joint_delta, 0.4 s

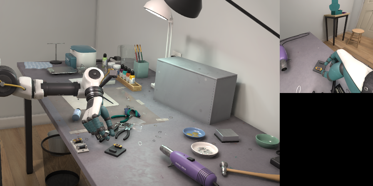R joints 26 7 65 -46 -92 148, 495 -454 796, 43 -48 -77, -74 -67 0, 8, tips 15 30 124, 15 64 126, 6 43 75, -10 40 66, -21 39 59. Torso joints 328. Base. Camera 146 -1447 1313, 39 86 -33, 92 -38 8

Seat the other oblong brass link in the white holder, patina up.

R526511436509534521501t500500500i500500501m500500500r500500500l500499500 B500500500
